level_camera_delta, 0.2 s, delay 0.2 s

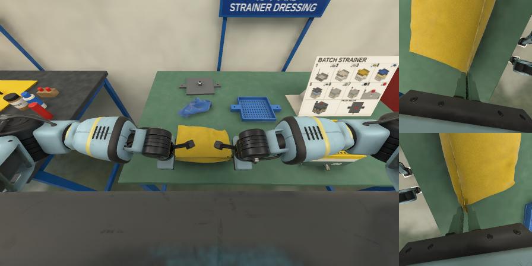R 143 510 236, -1 97 26, 0 -26 97, 11. L -112 510 238, 0 97 26, 1 26 -97, 2. Base. Head 0 54. Camera 572, 0 81 58, 100 0 0

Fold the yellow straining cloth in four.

R500528467499500500496 L500528468499500500498 B500500500 E500500
